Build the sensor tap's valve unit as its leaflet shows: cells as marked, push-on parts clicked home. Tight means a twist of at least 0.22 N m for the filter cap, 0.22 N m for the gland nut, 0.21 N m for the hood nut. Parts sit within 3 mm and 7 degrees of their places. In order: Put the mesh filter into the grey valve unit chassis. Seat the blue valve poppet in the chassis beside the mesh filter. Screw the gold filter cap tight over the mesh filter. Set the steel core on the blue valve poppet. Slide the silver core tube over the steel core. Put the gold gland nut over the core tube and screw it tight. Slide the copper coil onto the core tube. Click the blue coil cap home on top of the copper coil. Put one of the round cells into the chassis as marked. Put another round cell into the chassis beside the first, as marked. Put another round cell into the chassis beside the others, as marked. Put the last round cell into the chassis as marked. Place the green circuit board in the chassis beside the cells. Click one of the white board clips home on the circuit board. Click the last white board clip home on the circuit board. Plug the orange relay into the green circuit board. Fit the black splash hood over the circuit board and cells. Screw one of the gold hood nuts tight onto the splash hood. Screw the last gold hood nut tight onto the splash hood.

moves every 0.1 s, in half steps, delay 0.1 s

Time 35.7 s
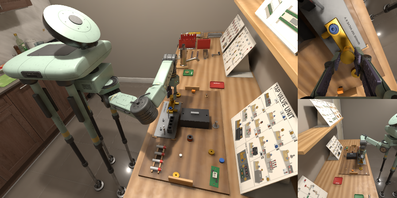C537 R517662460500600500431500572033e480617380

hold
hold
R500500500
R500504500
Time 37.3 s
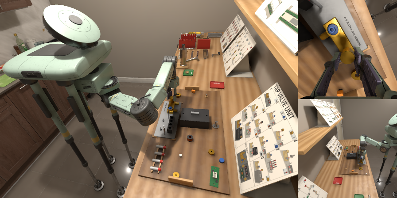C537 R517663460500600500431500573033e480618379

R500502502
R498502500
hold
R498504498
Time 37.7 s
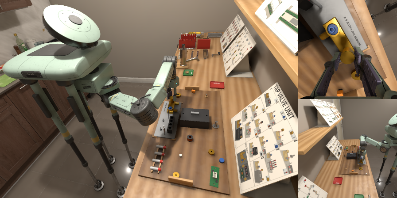C537 R517663460500600500431500573033e480618379

hold
R499502496
R501502496
hold
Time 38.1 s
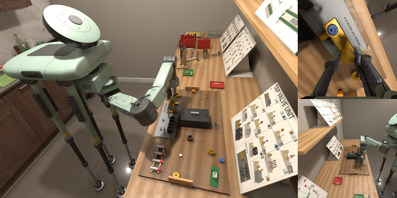C537 R517664460500600500431500572033e480618379

R504502499
R504502501
R502500502
R502500502
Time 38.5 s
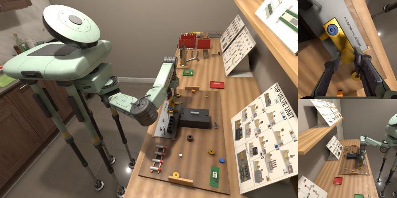C537 R517664460500600500431500573033e480618379

R500500502
R500502502
R500502500
hold
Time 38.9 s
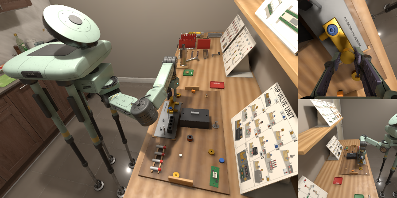C537 R517664460500600500431500573033e480618379

hold
R500504500500550500500
R500504500500600500500
R502504500500620500500
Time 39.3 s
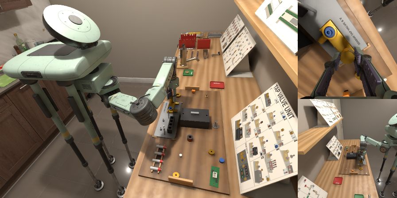C537 R517664460500600500460500592033e479615379

R502504500500622500500
R502504498500626500500e488476503
R502504498500626500500e498498498
R502504498500624500500e498498500
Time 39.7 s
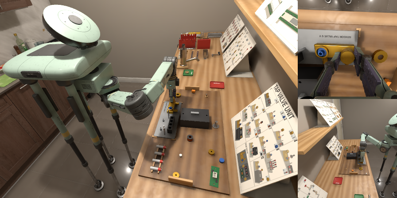C537 R517664460500600500544500590033e476609380

R502504498500626500500e500504500
R502504498500624500500e498500500
R501504496500626500500e500502498
R501504496500626500500e500502498
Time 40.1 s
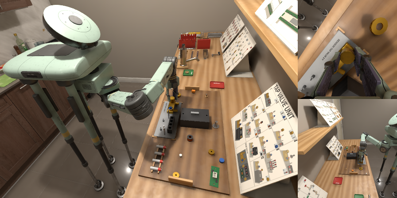C537 R517664460500600501598500521033e476609380

R501504496498624500500e500500500
R499504496498626500500e502504502
R499504496498626500500e498496500
R499504496500626500500e500502498
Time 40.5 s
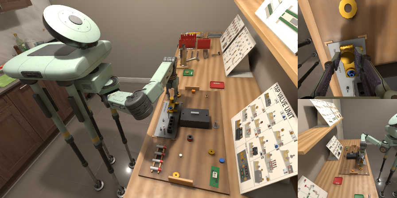C537 R517664460500600500577500437033e476609380

R499504496500624500500e498500498
R499504496500624502500e500502500
R497504497500626502500e504510499
R497504497500624502500e502504500
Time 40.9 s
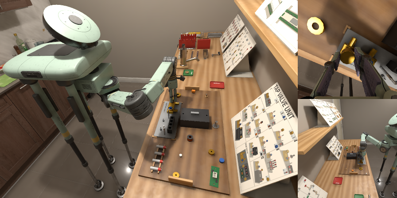C537 R517664460501600500499500400033e476609380

R497504497500622502500e500504498
R498504498500626502500e502506500
R498504498500626502500e500502500
R498504498500626502500e496494499
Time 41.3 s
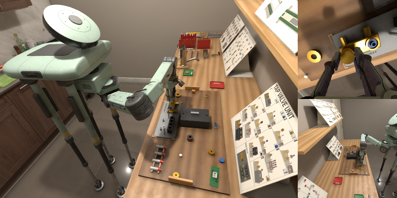C537 R517664460500600500422501438033e476609380

R498504498498616500500e498496500
R498504498498574500500
R498504498500532502500
hold
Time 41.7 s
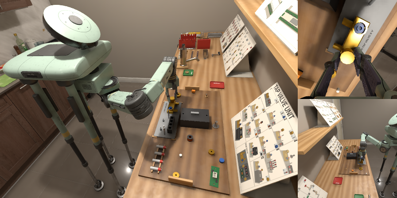C537 R517664460500600500401500488033e476608380

hold
R500500500500500500500
hold
hold
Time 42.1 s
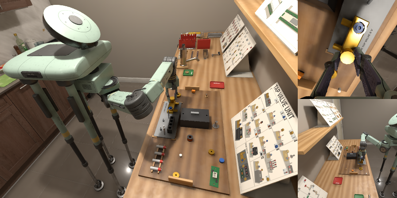C537 R517664460500600500401500489033e475608380

hold
R500500500500500500510
R500500500500500500508
hold
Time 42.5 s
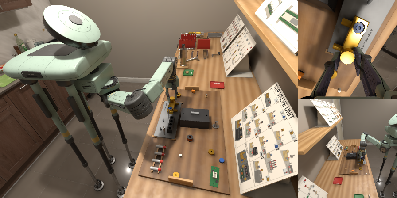C537 R517664460500600500401500489038e476608380

hold
R500500500500496500500
R500500498500462500500
R500502498498420500500
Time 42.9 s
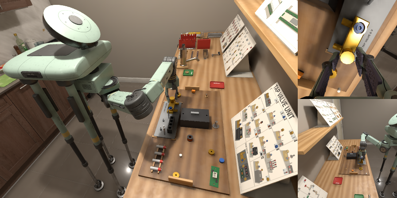C537 R517664460500600500402501479041e476609380

R500502498498394500500
R500502500500386500500e524554499
R500500500500386500500e516538499
R500500500500386500500e506514501
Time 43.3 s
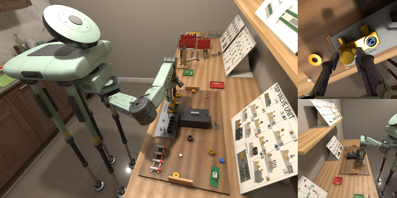C537 R517665460500600500447500415041e480619379

R500500500500386500500e500498502
R500500500500388500500e500498502
R500500500500386500500e500500500
R500500500500388500500e500498502
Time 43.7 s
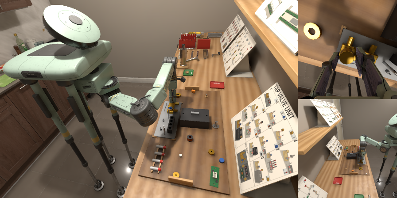C537 R517665460500600500526500403041e480619379

R500500500500386500500
R500500500500386500500e500500500
R500502500500388500500e500502500
R500500500500390500500e498492502
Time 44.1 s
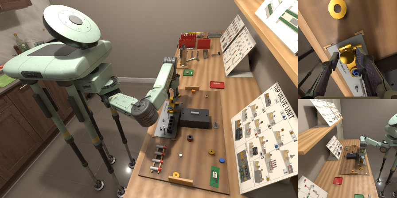C537 R517665460500600500588500453041e480619379

R500500502500386500500e502504500
R500500500500386500500e498494500
R498500500500384500500e502504502
R500500498500384500500e498496500
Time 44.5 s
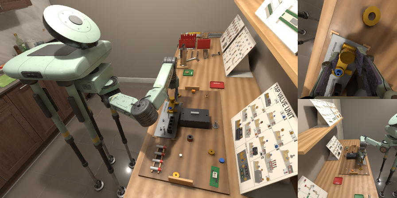C537 R517665460500600500595500533041e480619379

R500500500500384500500e502506500
R500500500500386500500e496492499
R500500500500388500500e500500500
R500500500500386500500e498494500
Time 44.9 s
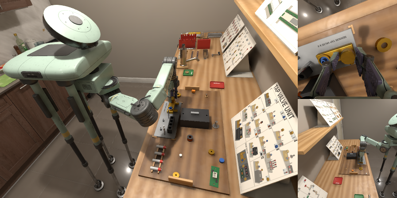C537 R517665460500600500540500592041e480619379

R500500500500386500500e504508501
R500500500500388500500e500500500
R500500500500388500500e502504502
R500500500500390500486
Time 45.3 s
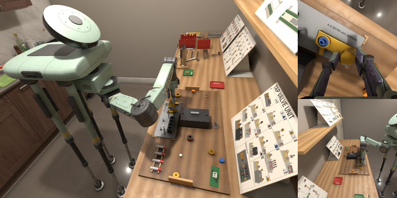C537 R517665460500600500460500592041e480619379

R500500500500422500500
R502500500500466500500
R500500500
hold
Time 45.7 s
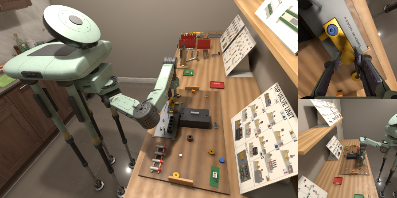C537 R517665460500600500430500572034e482623379

hold
R500500500500504500493
R500500500500542500504
R500500500500588500500
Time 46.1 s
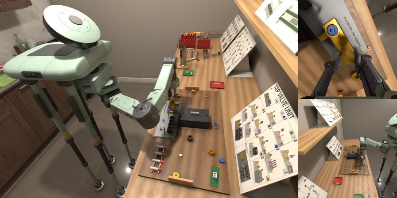C537 R517665460500600500439500579033e481622379

R500500500500616500500e478446501
R502500498500622500500
R502500498500622500500
R502500498500624500500e487468505
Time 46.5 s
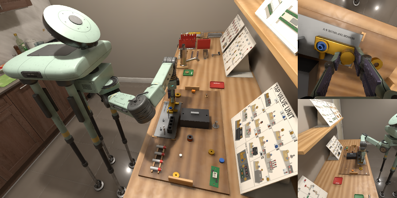C537 R517665460500600500520500598033e477611379

R502500498500622500500e493482504
R502500498500624500500e500500500
R502500498498622500500e500498500
R502500498498622500500e500500500
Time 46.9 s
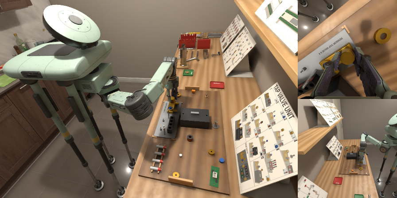C537 R517665460500600500589500545033e476609380

R502500498500622500500e500502500
R501500496500624500500e498498500
R499500496498622500500e502502500
R499500496498622500500e504506499
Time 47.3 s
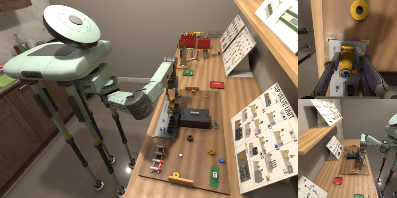C537 R517665460500600500591500459033e476609380

R499500496498622500500e502504500
R499500496500626500500e498498500
R499500496500622500500e498498500
R499500496500624502500e504508501
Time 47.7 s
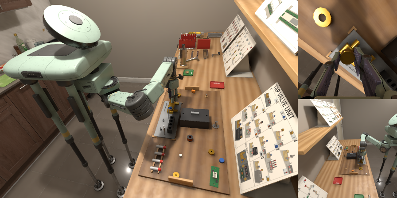C537 R517665460501600500525500403033e476609380

R499500496500622502500e496494501
R497500497500622500500e498496500
R498500498498624500500e504506499
R498500498500622502500e502504500
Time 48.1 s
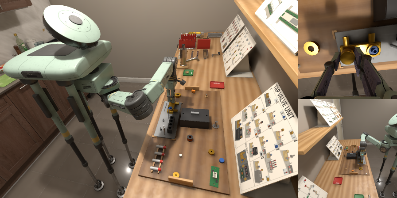C537 R517665460501600500441501419033e476610380

R498500498500624502500e498498500
R498500498498620502500e498492502
R500500498498584502500
hold
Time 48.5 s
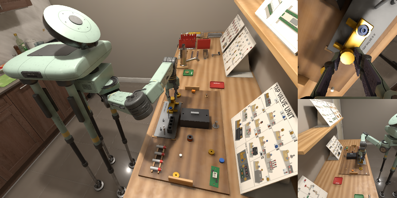C537 R517665460500600500401500485033e475608380

R500500498500508500500
hold
hold
R500500500498498500510
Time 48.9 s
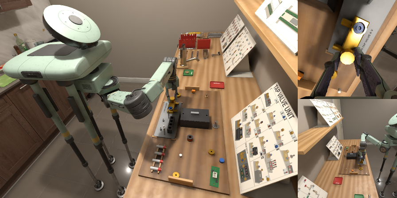C537 R517665460500600500401500489033e475608380

R500500500498498500507
hold
hold
R500500500500496500500
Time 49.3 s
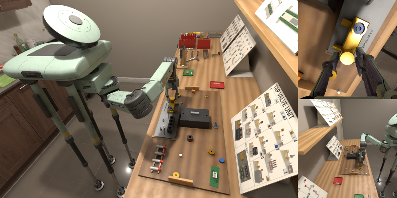C537 R517665460500600500401500488041e475607380

R500500500500464500500
R500498500500420502500e519544494
R500498500500394502500
R500500500500388500500
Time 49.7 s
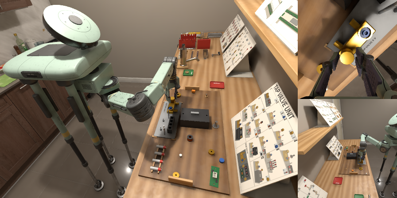C537 R517665460500600500417500444041e478614379

R500500500500386500500e514532499
R500502500500384500500e506514499
R500500500500384500500
R498500500500388500500e500500500
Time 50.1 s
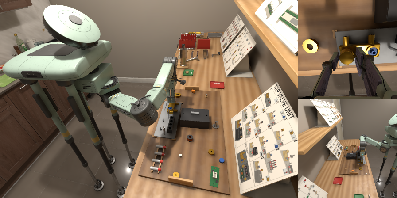C537 R517665460500600500486500401041e480620379

R500500502500388500500e500502498
R500500500500386500500e496492499
R500500500500384500500e500504498
R500500498500388500500e496494499
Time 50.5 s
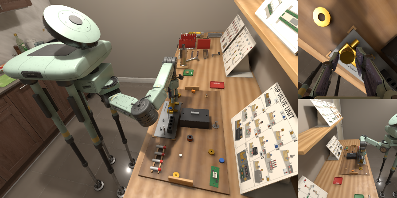C537 R517665460500600500563500422041e480619379

R500500500500386500500e502504502
R500500500500388500500e498494500
R500500502500386500500e502504500
R500500500500388500500e498494500
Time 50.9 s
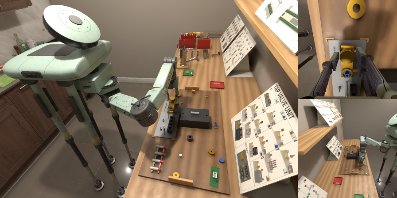C537 R517665460500600500600500493040e480619379

R500500500500386500500
R500500500500388500500e500500500
R500500500500388500500e500502500
R500500498500386500500e496492501
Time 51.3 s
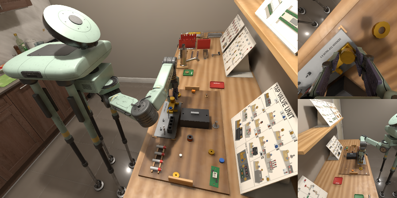C537 R517665460500600500573500569041e480619379

R500500500500386500500e500502500
R500500500500386500500e498494502
R500500502500388500500e502502502
R500500500500386500500e500496502
